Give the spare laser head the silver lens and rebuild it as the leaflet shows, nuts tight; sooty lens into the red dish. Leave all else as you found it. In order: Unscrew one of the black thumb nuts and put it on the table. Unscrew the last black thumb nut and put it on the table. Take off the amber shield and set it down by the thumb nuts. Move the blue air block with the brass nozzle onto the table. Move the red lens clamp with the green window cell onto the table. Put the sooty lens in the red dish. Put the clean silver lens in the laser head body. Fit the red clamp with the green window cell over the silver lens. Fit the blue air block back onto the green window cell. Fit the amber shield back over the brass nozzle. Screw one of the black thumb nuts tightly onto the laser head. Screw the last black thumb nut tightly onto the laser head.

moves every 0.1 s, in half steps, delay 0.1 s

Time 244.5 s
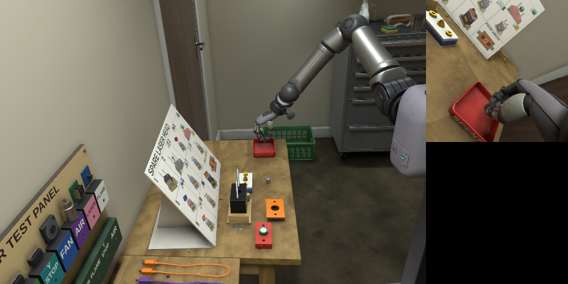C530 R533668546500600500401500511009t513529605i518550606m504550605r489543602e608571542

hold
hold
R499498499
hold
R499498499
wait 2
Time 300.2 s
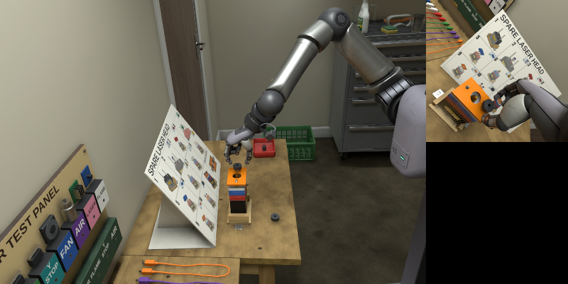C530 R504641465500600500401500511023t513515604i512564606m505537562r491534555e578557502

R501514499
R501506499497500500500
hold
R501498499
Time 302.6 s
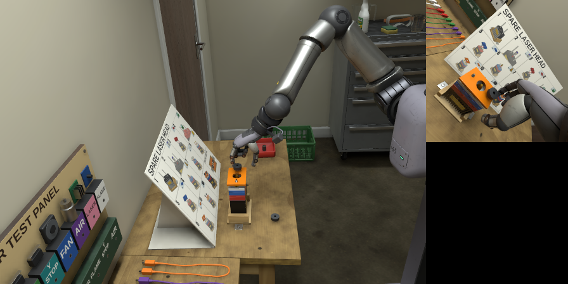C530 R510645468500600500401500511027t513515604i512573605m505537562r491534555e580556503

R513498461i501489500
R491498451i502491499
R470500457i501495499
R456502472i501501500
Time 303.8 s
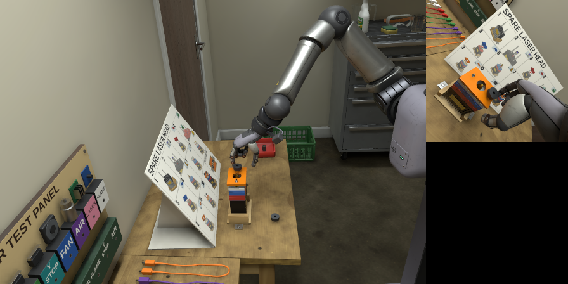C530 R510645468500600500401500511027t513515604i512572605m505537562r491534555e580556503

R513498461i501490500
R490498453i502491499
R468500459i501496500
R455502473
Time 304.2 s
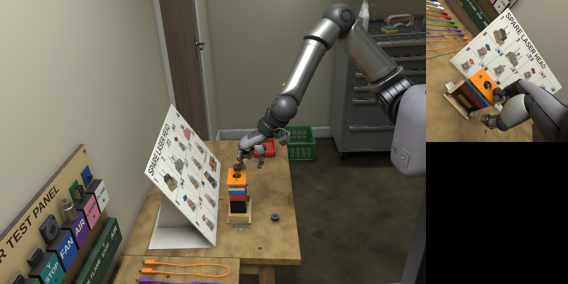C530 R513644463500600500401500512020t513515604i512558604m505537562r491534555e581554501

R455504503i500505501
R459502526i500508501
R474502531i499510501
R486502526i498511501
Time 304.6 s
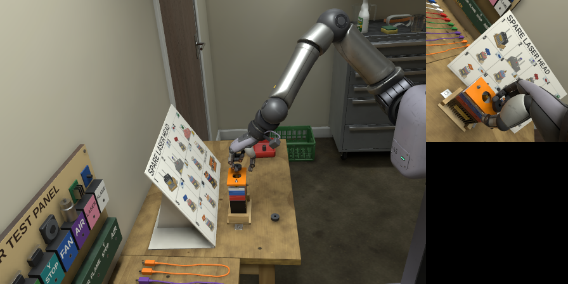C530 R506644462500600500401500511020t513515604i514559605m505537562r491534555e577557499

hold
Ri500501500
Ri500498500
hold
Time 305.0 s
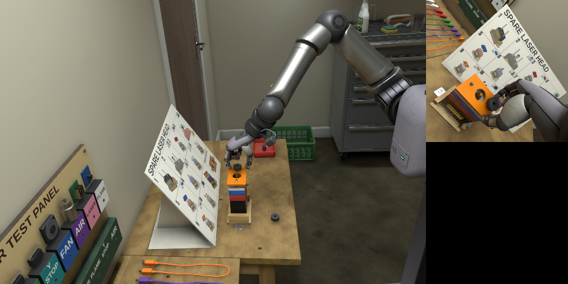C530 R505645465500600500401500511024t513515604i512566605m505537562r491534555e577558501

Ri500498500
R503498500
R514498506
R529498514e517490519
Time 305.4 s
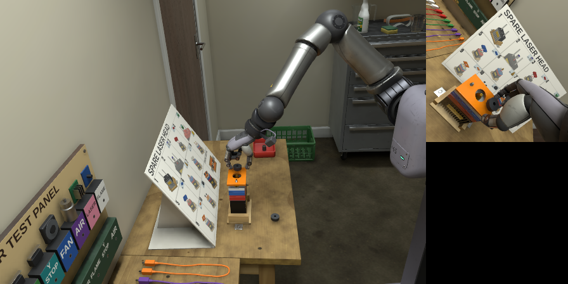C530 R505645465500600500401500511023t513515604i513564605m505537562r491534555e577558501

R542498516e526486523
R549498513e526484520
R545498497i501494500
R537498478i501491499
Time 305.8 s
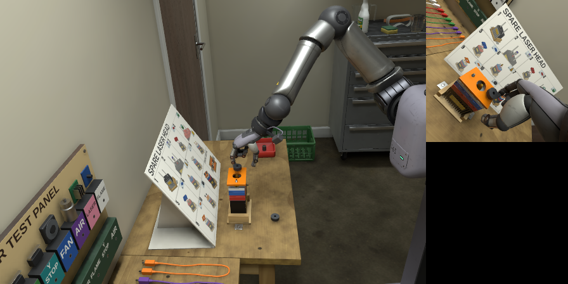C530 R510645468500600500401500512026t513515604i511570605m505537562r491534555e580556503

R513500461i502490499
R493500453i502492499
R470500460i502497500
R456502475i501501501
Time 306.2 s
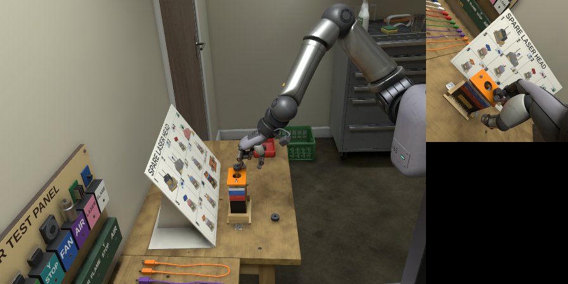C530 R513644463500600500401500512020t513515604i513557604m505537562r491534555e580555501

R459502499i500503501
R471500518i500506501
R491500535i499508501
R512500543i499508501
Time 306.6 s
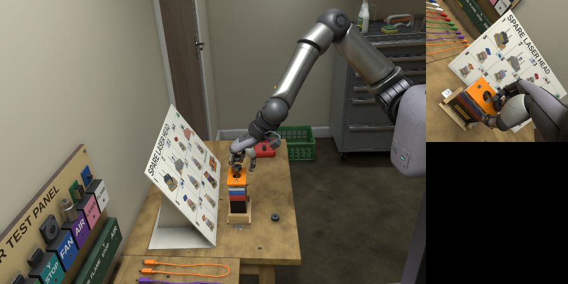C530 R506645461500600500401500511020t513515604i515558605m505537562r491534555e577557499

R532500541i498506501e524490530
R545500527e527488524
R545500502i498494500
R539500478i499491500
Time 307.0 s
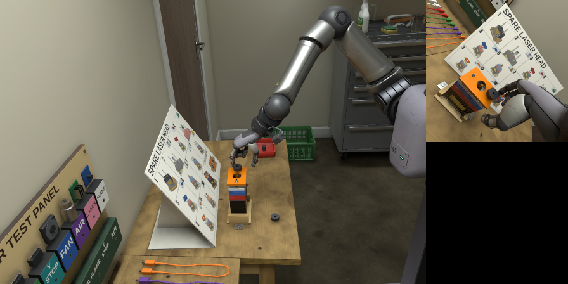C530 R510645468500600500401500511027t513515604i512573606m505537562r491534555e580556503

R530498462i501489499
R521498454i502490499
R497498449i502493499
R471500453i501499500
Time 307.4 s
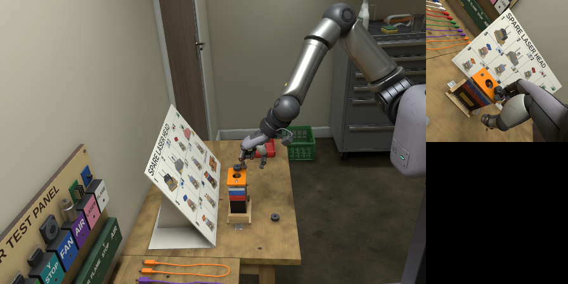C530 R515645463500600500401500512022t513515604i512562605m505537562r491534555e582554501

R449500476i500502500
R441500497
R449500524
R465498542500494500500t500501500e491518538
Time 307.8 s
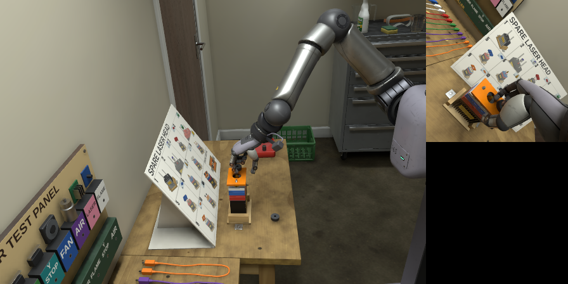C530 R507645459500600500401500511022t513515604i513563605m505537562r491534555e577557497

R481498539500464500500t500505499i500496500r500500499
R494498524500428500500t500501500i500499500r500500501
R500498508499404501500t500504500i501497500r500499500e499558613
R500498500499400501500t500499500i500501500r500500501
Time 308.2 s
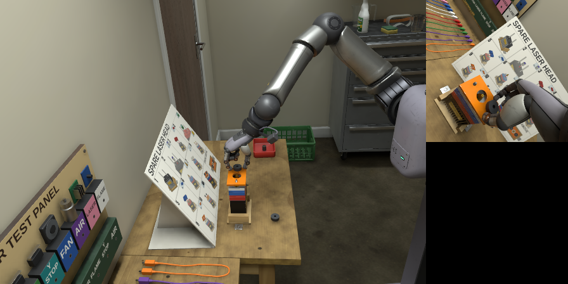C530 R503645465501600500401501487019t513517604i513561605m505537562r492534555e576560506

R500498500500402503500
R500498500500422503500
R500498500500452503500
hold
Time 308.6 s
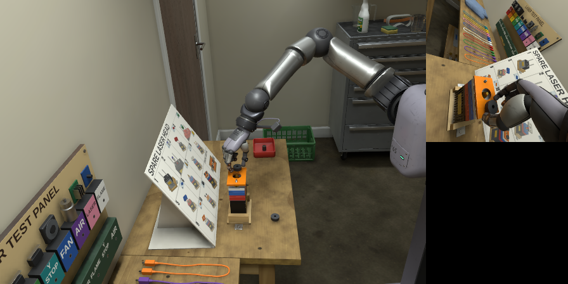C530 R503645465500600500420500440020t513517604i513562605m505537562r491534556e575574524

hold
hold
hold
Rt500504500i500497500
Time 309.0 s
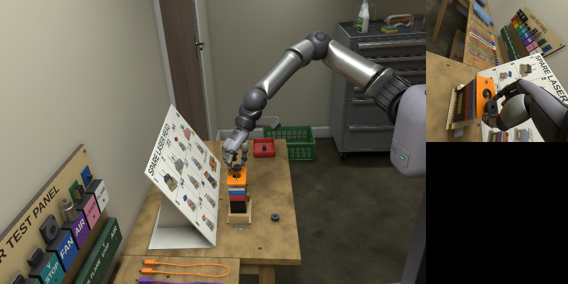C530 R503645465500600500424500435020t513517604i513562605m505537562r491534556e575577526

R501498499
Rt500504500i500497500
Rt500503500i500497500
Rt500503500i500497500
Rt500498500i500497500
Ri500497500
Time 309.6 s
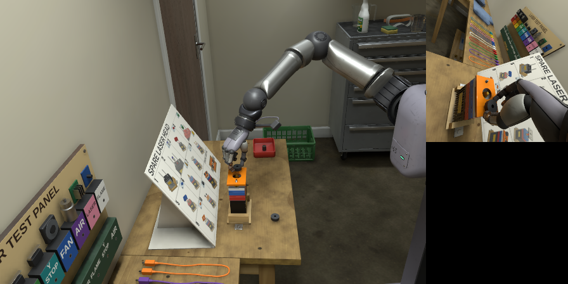C530 R503645465500600500424500435013t513521604i513557605m505537562r491534556e575577526

Ri500497500
Ri500496500
hold
Rt500504499i500497499r500500499
Rt500510498i501492497m500500498r500500497
Rt501515496i502487495m500500497
Rt501514497i502487496
R503498497500506500500i502487496m500500497r500500498
R503498497500530500500r500500498e505468479
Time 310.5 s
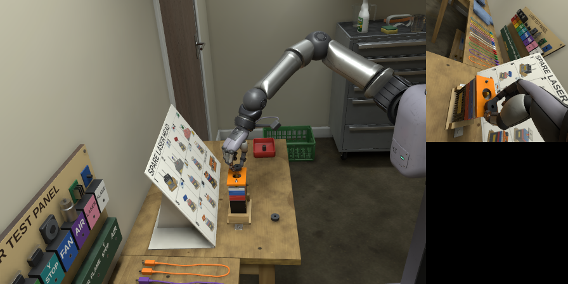C530 R503645465500600500424500435011t513522604i513553604m506537559r492534553e575577526

R503498497500556500500m500500497r500500498
R503498497500576500500r500500498
R501498499500584500500e510416403
R500498500500586500500t504513497m500500498r500500498
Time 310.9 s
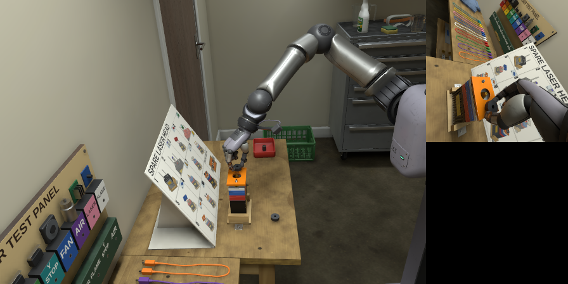C530 R503645465500600500410500457010t510522604i513554605m506537556r492534551e576569519

R501498501501588501500
R503498500501588501500t506513497m500500498r500501498e496468412
R503498500501584501500
R501498499500568500500
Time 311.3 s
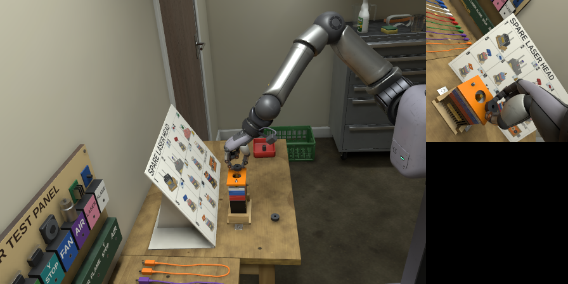C530 R503645465500600500400500505010t510523604i513554605m506537554r492534549e576559502

R503498497500550500500t506513497m500501499r500501499
R504498499500536500500
R504498499500530500500
R503498497500528500500
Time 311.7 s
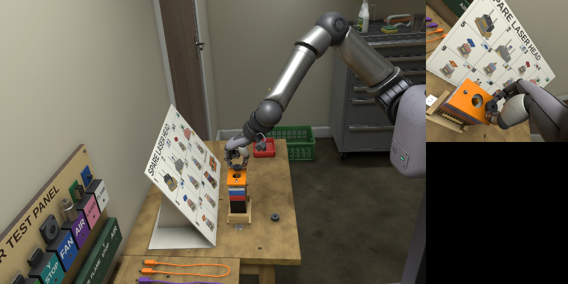C530 R503645465500600500407500538011t510522604i513554605m506538553r491536547e575558494

R503498497500530500500
R503498497500530500500t508513497
R503498497500530500500
R503498497500490500500
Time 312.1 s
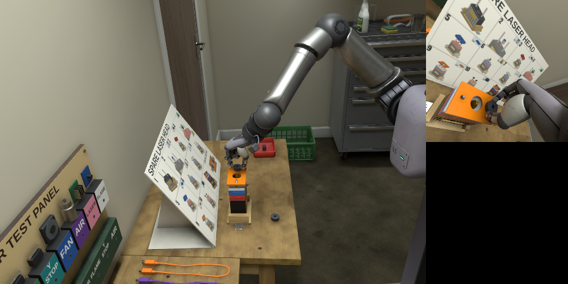C530 R503645465500600500415500553011t510522604i513554605m506538553r491536547e574558490

hold
hold
hold
hold
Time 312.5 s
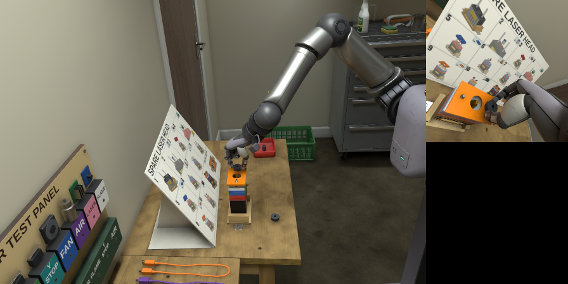C530 R503645465500600500413500549011t512522604i513554605m506538553r491536547e574558490

Rt504507498i501494498
R501496499t500499500i501500500
R501494499t500498500i500501500
R501492499t500497500i500502500
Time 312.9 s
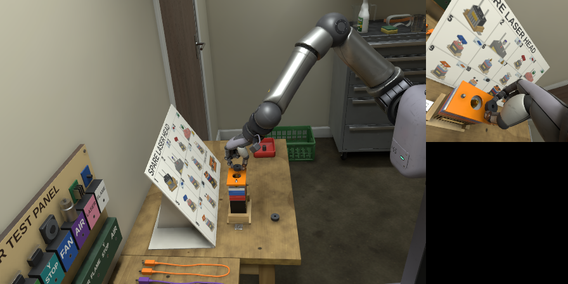C530 R503645465500600500413500549013t511521604i514555605m506538553r491536547e574558490

R501488499t500497500i499503500
R503484497t501495500i500506500m500499502r500499502
R504474496m500499506r500499504
R510464493500496500500i500504500m500498506r500499505e515488514
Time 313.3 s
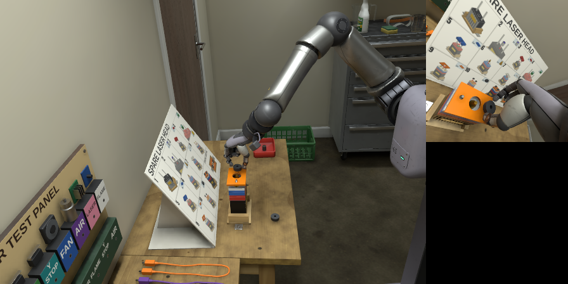C530 R503643465500600500413500549019t512517604i513560605m506537554r492535548e575557491

R529464479500490500500m500500506r500499505e526480514
R555472462500482500500i499501500r500499504e534474508
R580496445500476500500m500501503e534472493
R591522434500472500500i500501500e531474480
